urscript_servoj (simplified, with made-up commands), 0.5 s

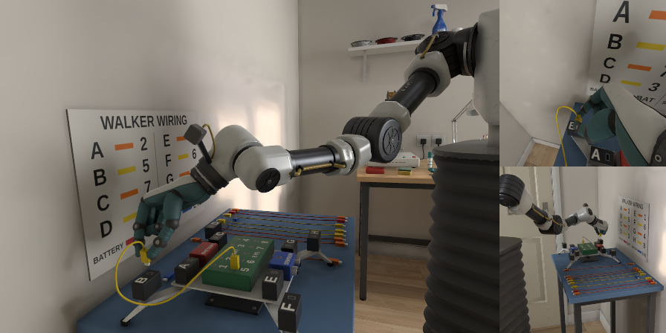R joints 52 4 40 -23 -46 80, 751 -318 122, 51 23 -83, 48 -88 4, 2, tips 16 34 124, 17 57 125, 7 45 62, -11 43 56, -22 42 51. Torso joints 368. Base. Camera 881 144 324, -59 -79 -16, -80 60 -4
servoj([0.9043, 0.0653, 0.7063, -0.4075, -0.7998, 1.3963])
rq_move(250)
set_thumb([0.016, 0.034, 0.124])
set_index([0.017, 0.057, 0.125])
set_middle([0.007, 0.045, 0.062])
set_ring([-0.011, 0.043, 0.056])
set_little([-0.022, 0.042, 0.051])
set_torso([0.368])
set_base([0.000, 0.000, 0.0000])

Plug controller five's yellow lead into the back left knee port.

servoj([0.8949, 0.0733, 0.6891, -0.3920, -0.7685, 1.3947])
rq_move(255)
set_thumb([0.018, 0.049, 0.119])
set_index([0.019, 0.042, 0.120])
set_ring([-0.011, 0.043, 0.055])
set_little([-0.022, 0.041, 0.051])
set_base([0.000, 0.000, -0.0002])
